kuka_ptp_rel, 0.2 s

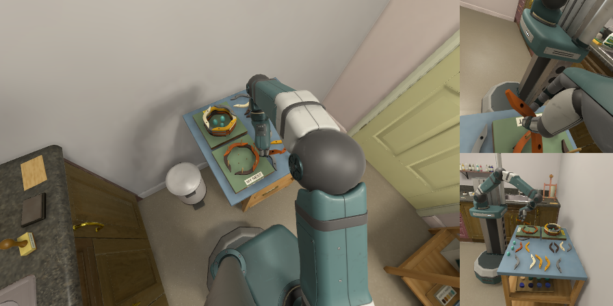R joints -71 46 74 100 -154, 234 430 159, 22 -18 -96, -63 -78 0, 4, tips 15 33 124, 16 59 125, 7 44 69. Torso joints 608. Base. Head 62 63. Camera -31 229 740, 21 40 -89, 88 -47 0

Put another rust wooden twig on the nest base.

PTP_REL {A1 0.07, A2 0.06, A3 -0.08, A4 0.03, A5 -0.08}
GRIP(0.5)
SET_base({forward -41.8, left 0.0, turn_left 0.02})
